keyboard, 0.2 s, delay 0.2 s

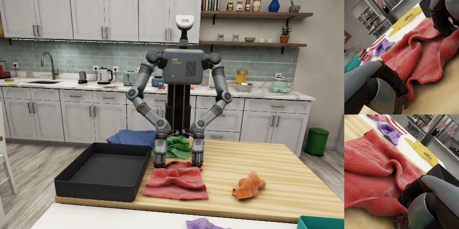R -35 591 1042, -1 100 -5, -8 -5 -100, 21, tips 17 32 122, 25 68 124, 6 71 124, -14 67 121. L 147 592 1069, 1 99 -12, 8 11 99, 5, tips 17 -40 121, 25 -60 123, 6 -62 123, -14 -61 121. Base. Camera 1388, 1 28 96, 100 -3 0

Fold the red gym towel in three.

R> f1 w2 z7 ring 0 -2 0 L> z11 thumb 0 6 1 index 0 -2 1 ring 0 -4 0
